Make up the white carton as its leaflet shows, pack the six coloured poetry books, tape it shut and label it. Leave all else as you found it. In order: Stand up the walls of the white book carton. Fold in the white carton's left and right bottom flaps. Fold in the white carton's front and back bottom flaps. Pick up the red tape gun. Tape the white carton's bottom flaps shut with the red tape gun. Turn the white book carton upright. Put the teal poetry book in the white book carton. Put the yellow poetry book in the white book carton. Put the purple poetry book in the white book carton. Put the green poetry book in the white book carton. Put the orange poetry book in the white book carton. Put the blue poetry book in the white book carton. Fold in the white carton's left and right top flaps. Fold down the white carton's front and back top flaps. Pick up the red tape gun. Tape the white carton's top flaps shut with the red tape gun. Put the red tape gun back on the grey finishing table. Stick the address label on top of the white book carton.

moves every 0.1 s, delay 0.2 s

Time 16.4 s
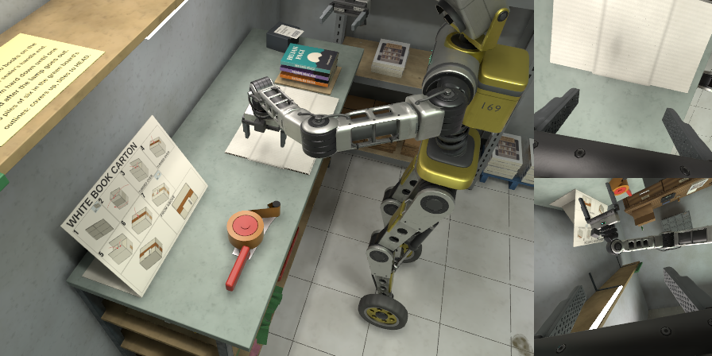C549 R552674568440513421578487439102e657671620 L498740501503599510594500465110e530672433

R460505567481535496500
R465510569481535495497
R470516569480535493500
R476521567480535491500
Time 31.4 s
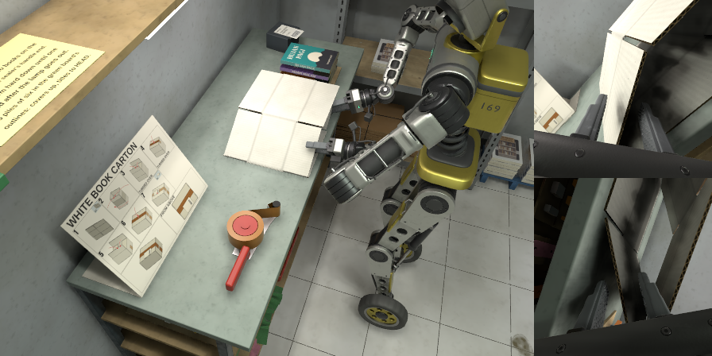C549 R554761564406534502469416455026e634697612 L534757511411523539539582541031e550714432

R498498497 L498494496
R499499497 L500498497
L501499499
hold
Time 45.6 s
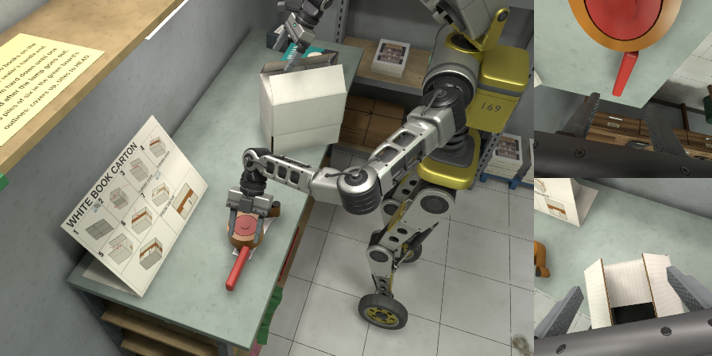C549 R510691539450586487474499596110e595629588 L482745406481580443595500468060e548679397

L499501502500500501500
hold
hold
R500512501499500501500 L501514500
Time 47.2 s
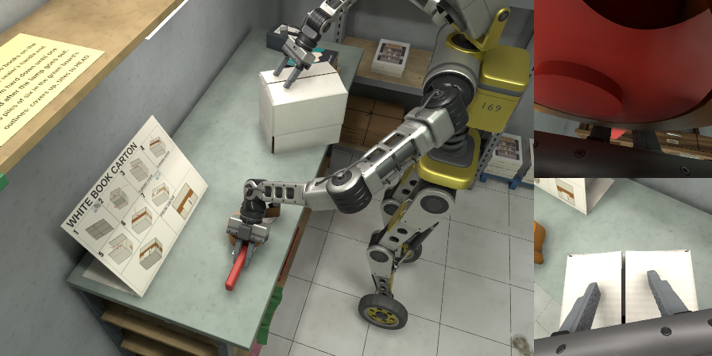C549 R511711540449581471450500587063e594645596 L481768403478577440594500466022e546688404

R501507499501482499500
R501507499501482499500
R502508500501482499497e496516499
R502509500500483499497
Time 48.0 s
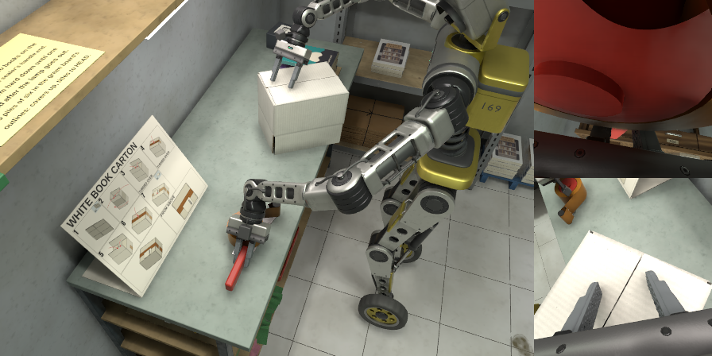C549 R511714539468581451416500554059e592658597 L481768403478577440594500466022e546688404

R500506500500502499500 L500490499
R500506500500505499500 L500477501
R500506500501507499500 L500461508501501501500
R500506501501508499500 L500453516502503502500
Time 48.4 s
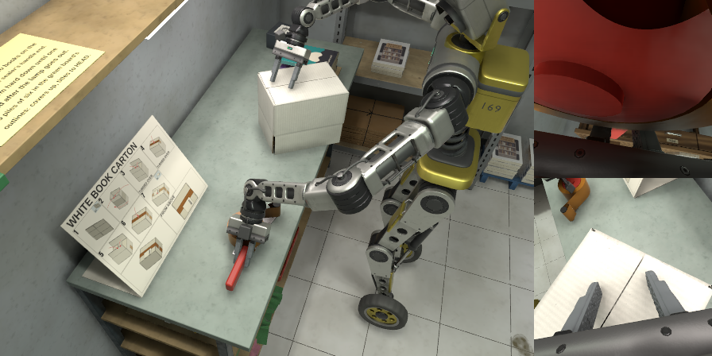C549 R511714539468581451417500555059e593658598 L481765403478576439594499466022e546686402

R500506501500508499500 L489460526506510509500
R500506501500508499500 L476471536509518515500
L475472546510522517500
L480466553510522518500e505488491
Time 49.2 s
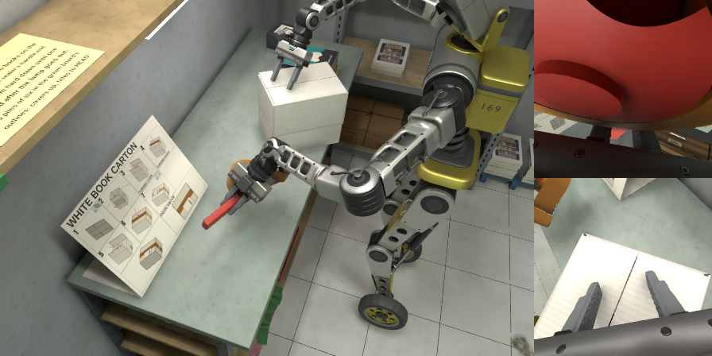C549 R511714539462581456425500566059e593655598 L470735432434569471567536435022e550676394

L500459553509519515500
L503458553508519515500
L507458552509519514500
L510457551509519514500
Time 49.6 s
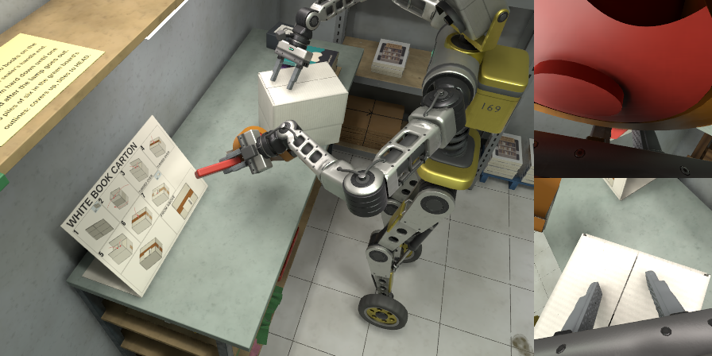C549 R511714539462581456425500566059e593655598 L469715459413549506528560425022e551675393

L514456549508519515500
L517456548508519515500
L521457547509519515500e496498504
L524458547509520515500
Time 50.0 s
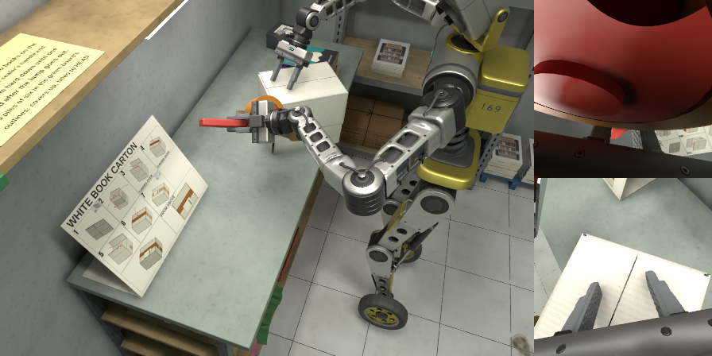C549 R511714539462581456425500566059e593655598 L473698478410528534496570429022e550675394

L529459546508521515500
L533461544508520516500
L537462540507514517500
L540465536506508517500
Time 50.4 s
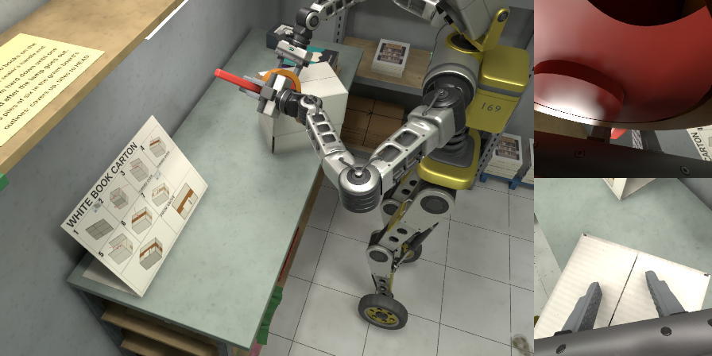C549 R511714539462581456425500566059e593655598 L485679499422501562458573446022e548676396

L543469534505505517500
L546473534505504518500
L549477533505504519500e486516533
L551481533504504519500e487516536
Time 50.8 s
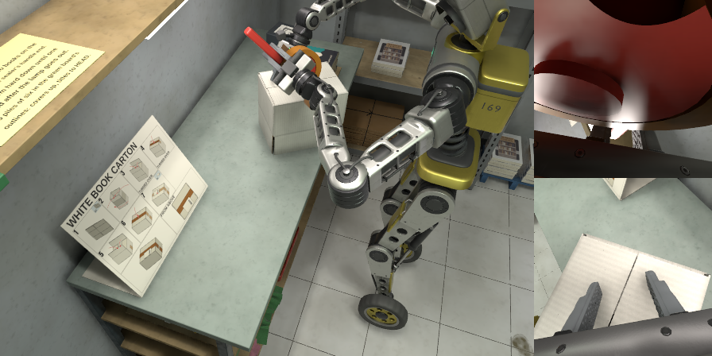C549 R511714539462581456425500566059e593655598 L506662518437472573429559461022e542684408

L553484532504504519500e489517538
L555489531505504519500e492519540
L557492528505504520500e496519539
L558495526504504520500e498517537
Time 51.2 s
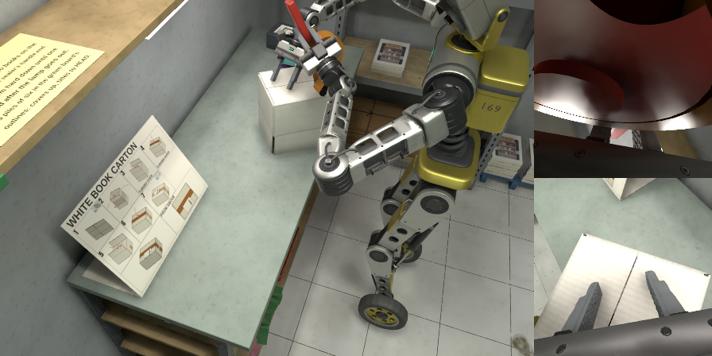C549 R511714539462581456425500566059e593655598 L529654532453450573412537469022e537692425

L555499529502503517500e500514543
L551504535499501513500e501512548
L550507536498500511500e505511549
L550511534497501511500e509510546
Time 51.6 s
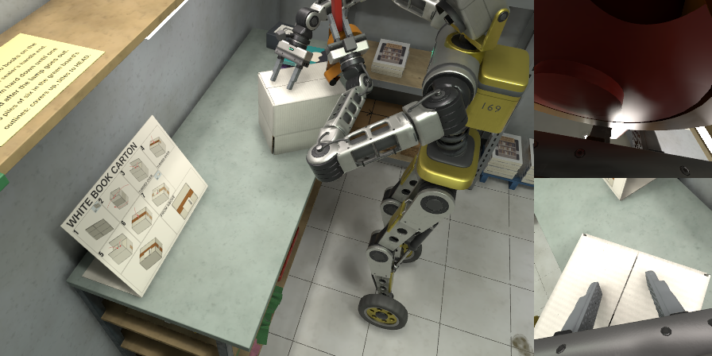C549 R511714539461581456425500566059e593655598 L552653542471437572405515474022e537697438

L548520531496501511500e511510539
L542528526496500511500e513511530
L528535518497500510500e511510516
L514539511497501508500e506508503
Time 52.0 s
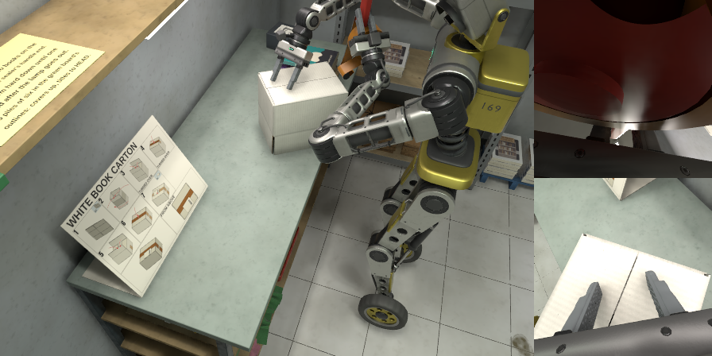C549 R511714539461581456425500566059e593655598 L577660559484436575404494474022e543704462

L503533504498501505500e502505497
L496524501499500502500
L495513500
L498504500500500500500
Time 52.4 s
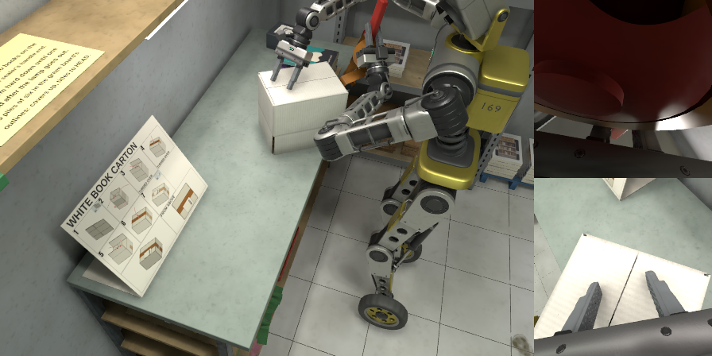C549 R511714539461581456425500566059e593655598 L582675562491437577405483475022e545707462

hold
L499499501
hold
hold
hold
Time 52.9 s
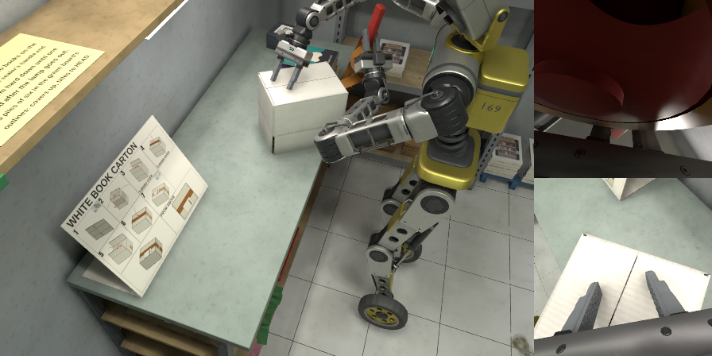C549 R511714539461581456425500566059e593655598 L582678562491437577405483475022e545707461

L498498501
hold
hold
hold
L494500500500499500500
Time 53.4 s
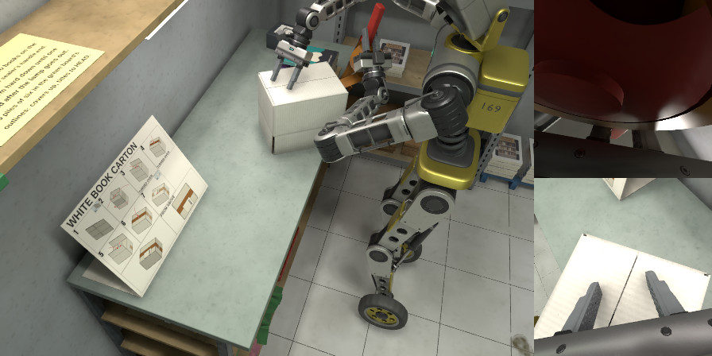C549 R511714539461581456425500566059e593655598 L581677563491437577405483475022e544706462

L488500499
L488499498
L492498499
L495493500
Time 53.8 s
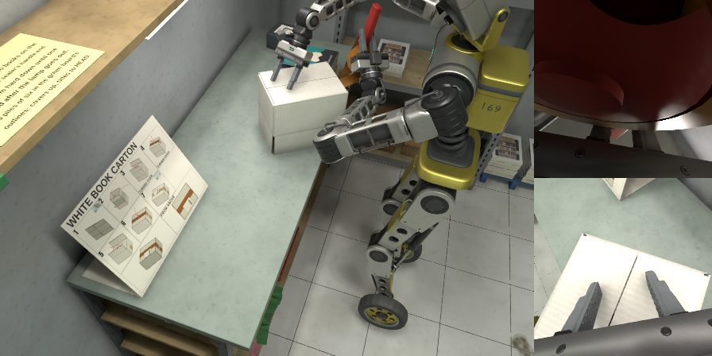C549 R511714539461581456425500566059e593655598 L578677562490437577405483474022e544706460

L497486500
L498481500500499503500
L498479500
L498477500e492487501
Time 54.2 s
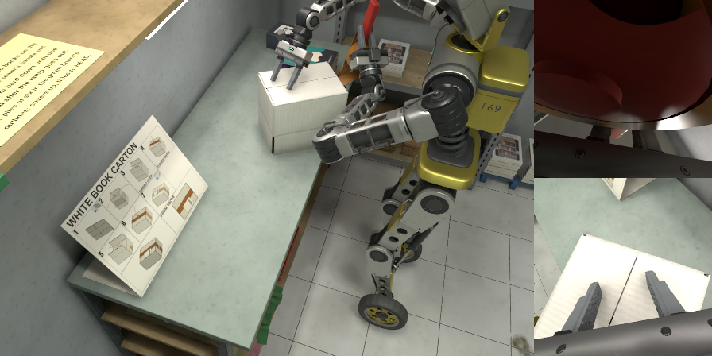C549 R511714539461581456425500566059e593655598 L577672562489437576405485474022e543705460

L499478500e492487501
L498481500e493489500
L496484499
L488490497501500499500
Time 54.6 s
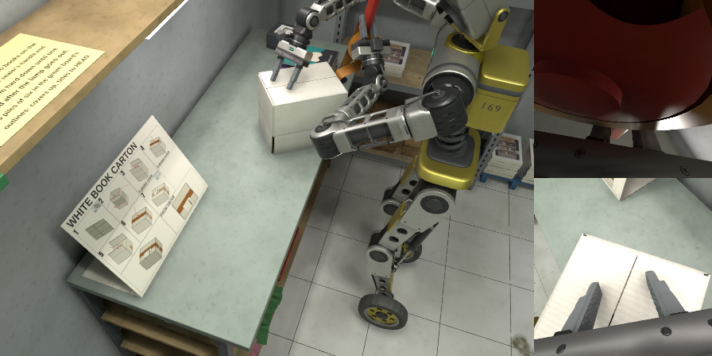C549 R511714539461581456425500566059e593655598 L577664562490437577405483473022e541701461

L481496495501500496500
L474500493502500494500
R502505502501499499482 L469500491503500492500
R503499510499494500500 L463500490503500491500e495496482
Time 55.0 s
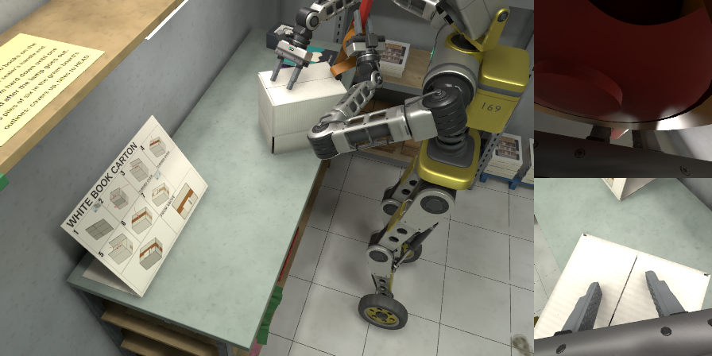C549 R511714539461581456425500566059e593655598 L569661560487436576404488473022e539699456

R505492520498487502460 L458500490502500490500e495494480
R505490532495483504470 L451500488502500488500e496495477
R507495538493482504485 L444501485504500486500e497495476
R506507529494487503500 L435502482505499483500e497494475
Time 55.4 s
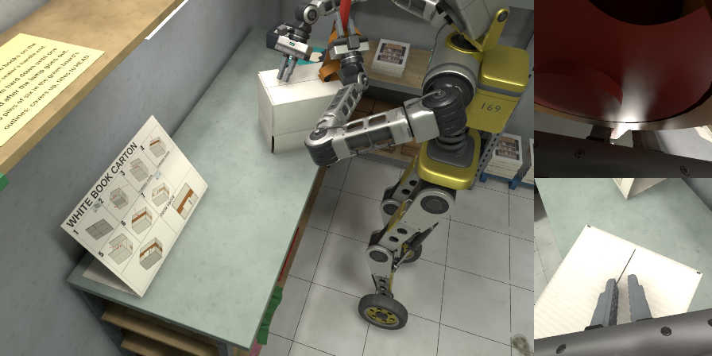C549 R513711547467578447415500553011e598660603 L551660555478435573404503474022e536697447

R503516514497493502500 L426505480505499480500e498494475
R500513504 L419508477506500478500e500495476
L415513476506500476500e501496479
L414518476506499475500e501497484
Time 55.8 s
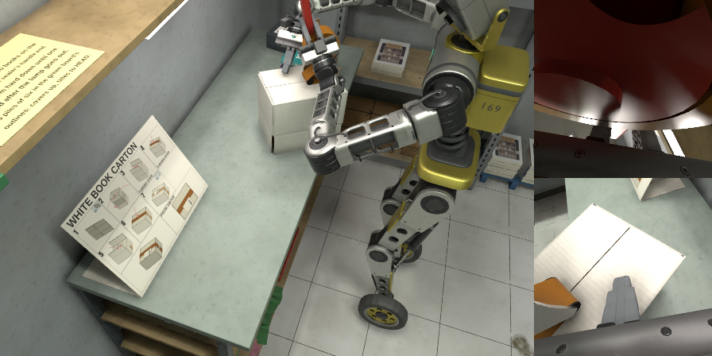C549 R515713555471573438409499541000e600666605 L524660547463438569407527475022e535694439

L415523477506499474500e500497489
R500508501 L419529478507500474500e500498494
L424533479507500475500e500499499
L431537481506500475500e500500503
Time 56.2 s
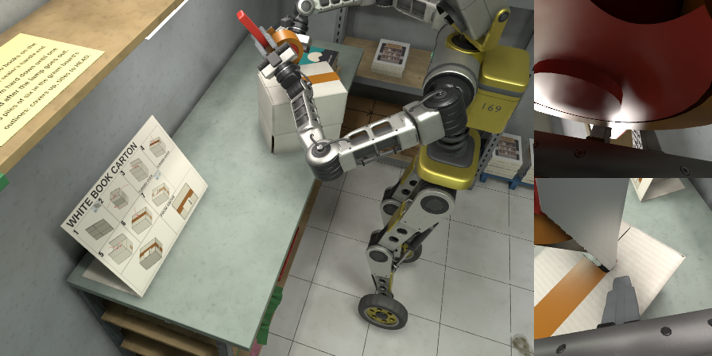C549 R515713555471573438409499541000e600667605 L487667537440450563426564480022e535692433

L438540483506500476500e500501506
L448540486505500478500
L459537489504500482500
L473534493502500487500
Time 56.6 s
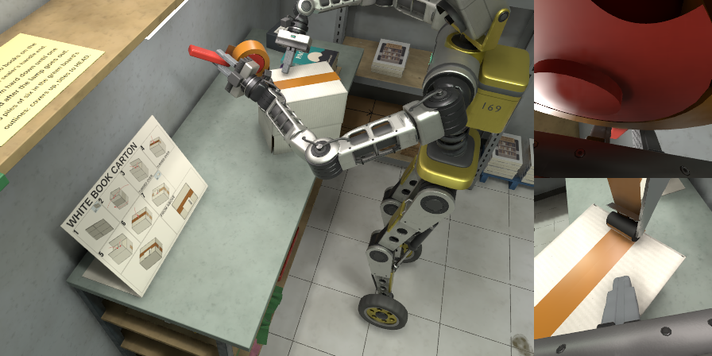C549 R515713555471573438409499541000e600667605 L456684528423473558461592491022e535692435

L485529497502500491500
L496520501501500495500
L502513503
L504513504
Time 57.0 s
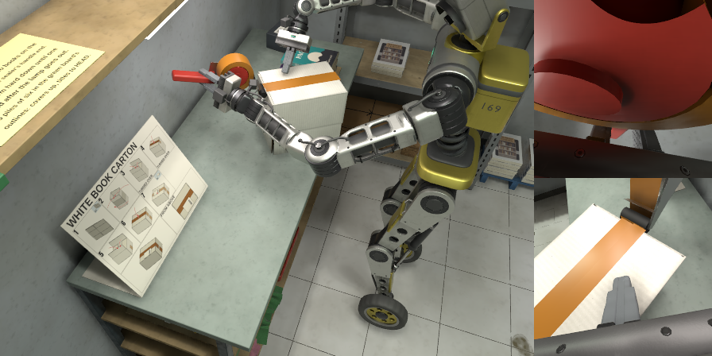C549 R515713555471573438409499541000e600667605 L448696526420482557473596493022e536695438

L504518504
L503521504501501497500
L503520504
L502513504
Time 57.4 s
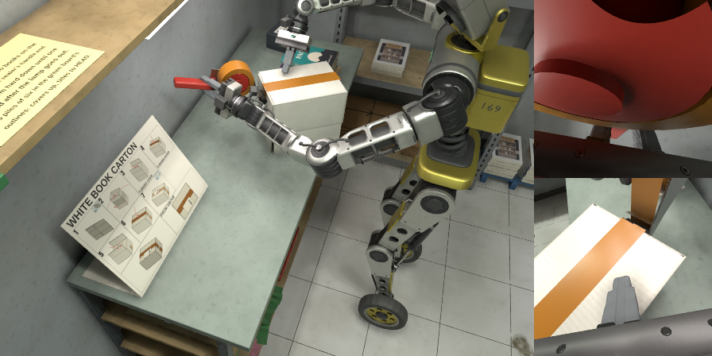C549 R515713555472573438409500541000e600666605 L448701525420481557472596492022e537697439

L505502505500500499500
L516477509496500513500
L530454513493501527500e497492491
L540449514491501532500
